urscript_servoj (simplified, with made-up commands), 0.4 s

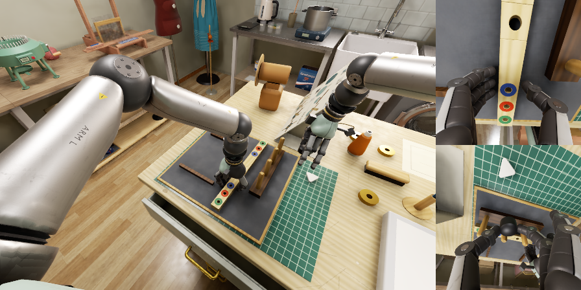R joints 111 32 -126 76 -60 31 -41, 642 -234 175, 1 21 -98, -100 4 0, 25, tips 0 -22 144, 23 78 145, 0 21 146, -23 79 145. L joints 100 3 -128 85 -53 14 -124, 536 15 38, -1 0 -100, -45 -89 0, 46, tips 0 33 145, 23 -31 147, 0 -31 147, -23 -31 147. Torso joints 934. Base. Head 8 46. Camera 137 10 672, 68 10 -72, 14 -99 0
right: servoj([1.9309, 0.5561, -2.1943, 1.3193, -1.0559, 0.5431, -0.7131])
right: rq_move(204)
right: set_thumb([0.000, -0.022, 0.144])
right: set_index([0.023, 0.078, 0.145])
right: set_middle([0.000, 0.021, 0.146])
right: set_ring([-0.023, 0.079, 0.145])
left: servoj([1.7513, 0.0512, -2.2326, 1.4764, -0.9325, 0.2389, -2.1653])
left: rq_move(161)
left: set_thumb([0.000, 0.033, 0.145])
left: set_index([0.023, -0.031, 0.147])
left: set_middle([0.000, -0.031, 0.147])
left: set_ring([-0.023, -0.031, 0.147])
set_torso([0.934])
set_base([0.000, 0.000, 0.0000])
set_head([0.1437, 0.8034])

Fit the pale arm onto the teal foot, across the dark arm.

right: servoj([1.9315, 0.5565, -2.1939, 1.3207, -1.0561, 0.5424, -0.7123])
right: rq_move(234)
right: set_thumb([0.000, 0.007, 0.130])
right: set_middle([0.000, -0.026, 0.116])
left: servoj([1.7268, -0.0238, -2.2511, 1.3057, -0.9361, 0.3206, -2.2275])
left: rq_move(160)
left: set_thumb([0.000, 0.034, 0.145])
left: set_middle([0.000, -0.032, 0.147])
left: set_ring([-0.023, -0.032, 0.147])
